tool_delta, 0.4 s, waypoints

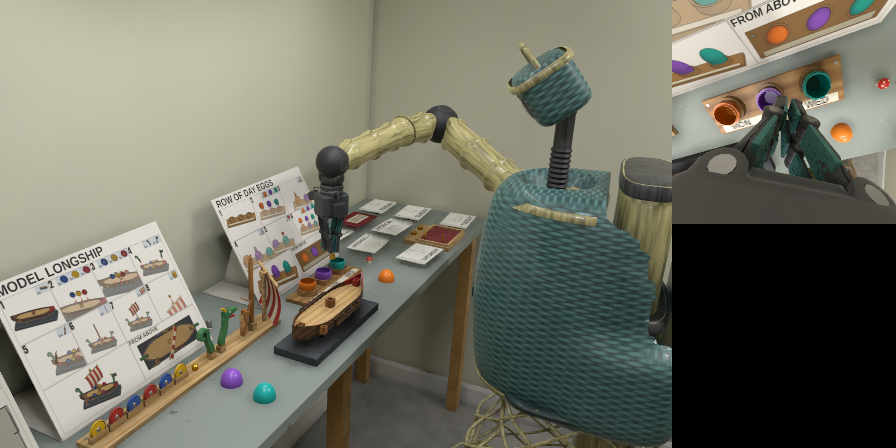R 1 640 1671, 0 100 0, 89 0 46, 5. Base. Camera 756, 1 33 94, 100 -2 0

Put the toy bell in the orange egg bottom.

R469424499501500469495 B500500500
